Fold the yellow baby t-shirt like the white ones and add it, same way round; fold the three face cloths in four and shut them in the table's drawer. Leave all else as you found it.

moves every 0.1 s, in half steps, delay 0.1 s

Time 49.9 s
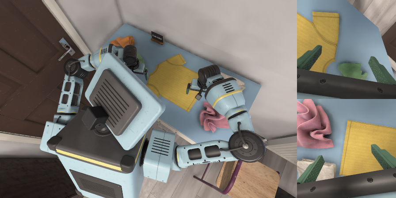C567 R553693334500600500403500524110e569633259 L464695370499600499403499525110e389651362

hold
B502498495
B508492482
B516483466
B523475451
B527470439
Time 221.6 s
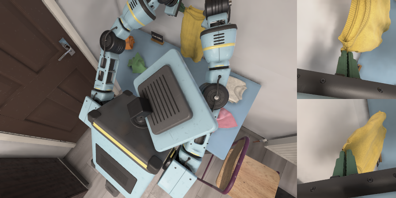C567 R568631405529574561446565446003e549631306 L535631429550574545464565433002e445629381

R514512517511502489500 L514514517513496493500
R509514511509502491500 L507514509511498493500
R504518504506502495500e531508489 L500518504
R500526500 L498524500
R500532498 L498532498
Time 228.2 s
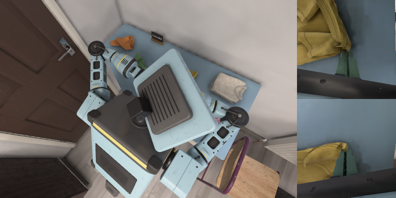C567 R515727334499599514440511421003e585675293 L482726358513599503411513457001e411659397

R497512494496498502500 L496514496496500502500
R497514494494500503500 L496514496496500502500
R498510496496500502510 L496510496496500502510
R498506496496500502505 L496506498496500504506
R498502498496500502506 L498502498496500504500
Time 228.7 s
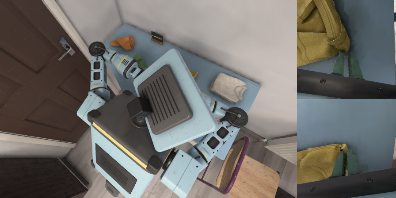C567 R514729333497599511440507420013e585676293 L481729357511599500411510456011e411661398

R500500500496500504500 L500500498496498502505
R500500500496500504507 L500500498496498502514
R500500500496500502500 L500500500496498502500
R498498498496498502507 L500498500496498502506
R498498498496498502500 L500498500496498502500
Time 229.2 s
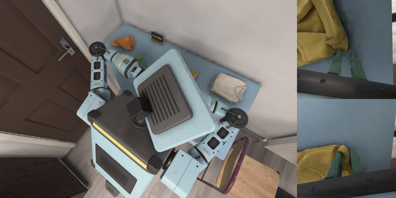C567 R514729332495600507440503420025e586677292 L481729357509600497411506455025e411661398

R500500500496500502500 L500500498494498505500
R498500496494500505500 L498500496494498505500
R495500492493500507500 L495500494493500507500
R491500489491498507500 L493500491491500507500
R489500487491498507500 L489500485491500507500
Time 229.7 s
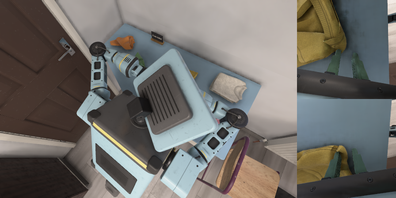C567 R513729331490600502441496420026e586678292 L480729356504600491411499454025e412662398

R488500483491500507500 L486500483491498507500
R486500481491500507500 L486500481491498507500
R486500481491498507500 L486500481491500507500
R486500481491498507500 L486500481493500507500
R486500483491500507500 L486500483491500507500
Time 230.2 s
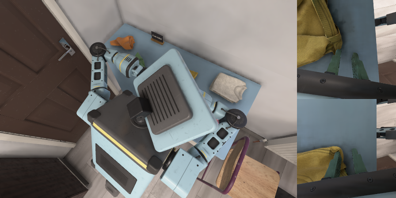C567 R510729327484599493443485420026e586680292 L477729351498598483412490453025e412663398

R489498485493500507500 L488498483491500507500
R491494487494500505500 L491494487492502505500
R493490489494500503503 L491488489496504502503
R493482489496498502500 L491480491496506502500e496486498
R493476491496498502500 L491476493496506502500e498480496
